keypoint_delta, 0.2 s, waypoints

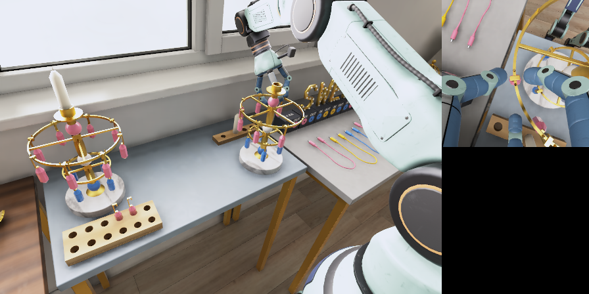R 222 366 749, 48 80 -36, -84 30 -45, 49, tips 0 -19 146, 16 9 147, -51 30 147. Base. Camera 574, 4 62 78, 100 -7 0

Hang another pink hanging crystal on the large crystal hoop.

R500495500504499502496501498t500500500i501499500m500500500
